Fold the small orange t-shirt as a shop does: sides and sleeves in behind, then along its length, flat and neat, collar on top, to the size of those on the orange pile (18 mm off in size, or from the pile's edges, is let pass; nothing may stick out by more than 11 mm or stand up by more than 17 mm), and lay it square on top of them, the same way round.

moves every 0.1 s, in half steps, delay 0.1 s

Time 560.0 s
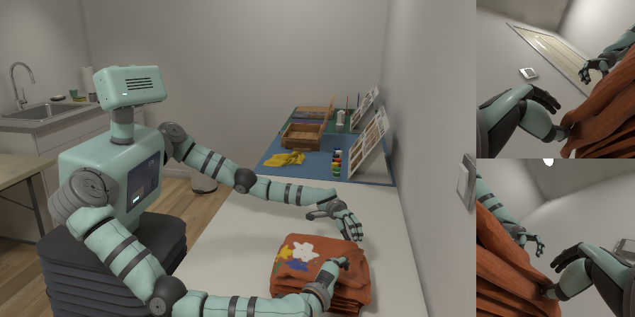C520 R559644431556558559539418542033t513516605i517562606m503562605e456639411 L578643469518560422487580559033t512484605i517438605m504438605e501628541

R478486476497504507500 L493486534505496503500
R480482477493508510500 L488484534509492504500e495514548
R481480475489512515500 L488482536513488506500e494512559
R481476480488514516500 L487480533516488508500e495506557
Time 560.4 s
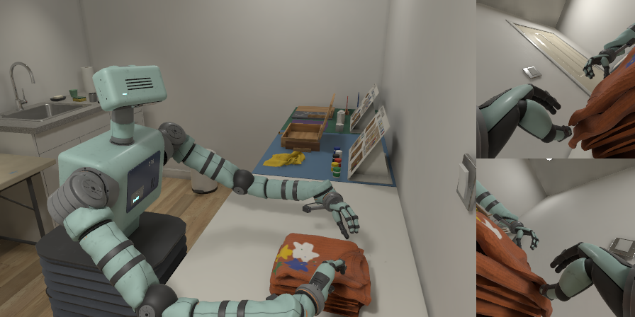C520 R554642426555562556545422543033t513516605i517562606m503562605e451641406 L577641476519564426483577562033t512484605i517438605m504438605e499633551

R481478484488514516500 L485478528516486508500
R487476490490514517500 L482476520515484509500
R490474498492516521500 L481474513516484512500
R490470502494518522500 L480472510516482514500
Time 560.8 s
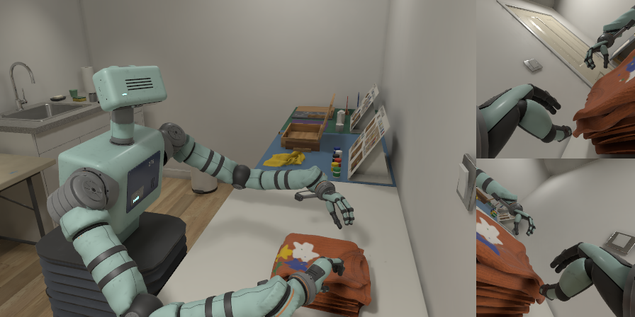C520 R551638421552574543560433544033t513516605i517562606m503562605e446640398 L574637483523574437471567568033t512484605i517438605m504438605e498633565

R489468504495520520500 L479470508513480515500
R489468506495520520500 L480468504512480517500
R489466506497520521500 L481468502514480518500
R489466506497522521500 L481466502514480518500
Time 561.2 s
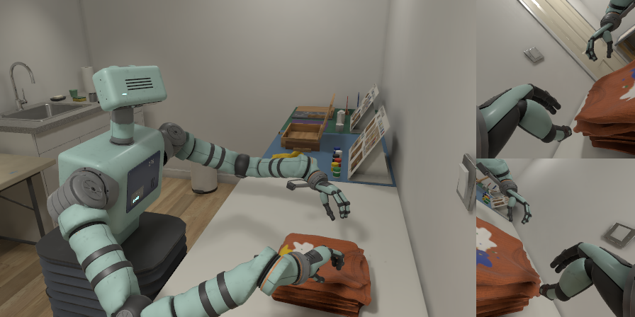C520 R549633422546582534574444538033t513516605i517562606m503562605e445634391 L571632484523582447456557569033t512484605i517438605m504438605e501625574

R490468507496522522500 L481468502514480518500
R490470507498522523500 L483470503514478518500
R489472506497522521500 L483472503515478516500
R489476506497520521500 L483476503512478517500
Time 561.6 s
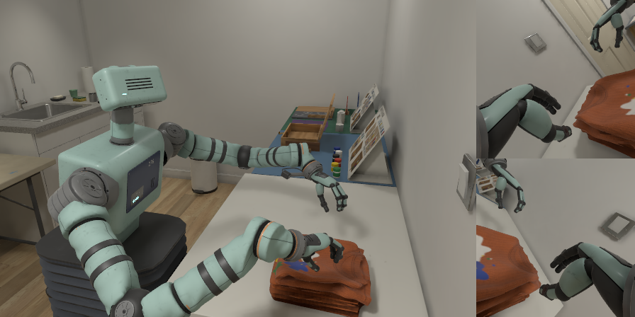C520 R547626422535591523589460524033t513516605i517562606m503562605e448626387 L567626485518590461436541566033t512484605i517438605m504438605e504617575

R489478504501522521500 L483478503509478518500
R491480505505522518500 L485482504508480517500
R491484505506522516500 L485484504506480516500
R489486504504522515500 L485486504503480517500
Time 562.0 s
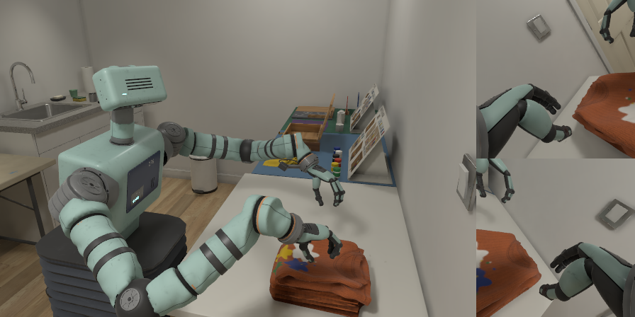C520 R545622423524595519596474508033t513516605i517562606m503562605e451620386 L563622486512595471422527557033t512484605i517438605m504438605e506611574

R489486504504520515500 L486486502503480517500
R491486505506520516500 L488488503504480515500
R491488505506520516500 L488488503504482515500
R492490503505518513500 L488490503504482515500
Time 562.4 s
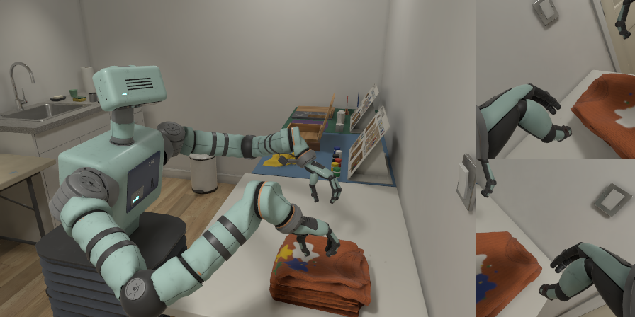C520 R543620424516597519599486492033t513516605i517562606m503562605e454615387 L560620487504597475411515544033t512484605i517438605m504438605e508606572

R490490502503518512500 L488490503505482513500
R489492504505518513500 L488492501503482512500
R492492503506516511500 L490492502503484512500
R495494502501510507500 L493494501503490508500
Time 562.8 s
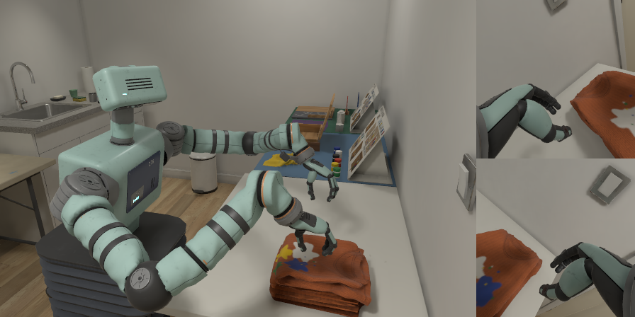C520 R541618424508597521597497477033t513516605i517562606m503562605e457610387 L558618487497597478405504531033t512484605i517438605m504438605e509602570

hold
R496496503500500500500 L497496501
hold
hold
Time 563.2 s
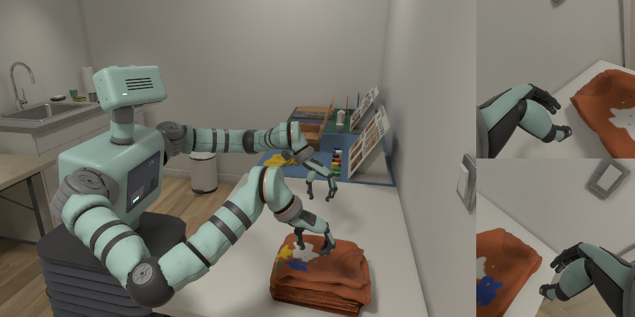C520 R540618425506598521596500473033t513516605i517562606m503562605e457609388 L557618487494598479404500527033t512484605i517438605m504438605e510601569

hold
L498498499
hold
L500498500
hold
L497496501
hold
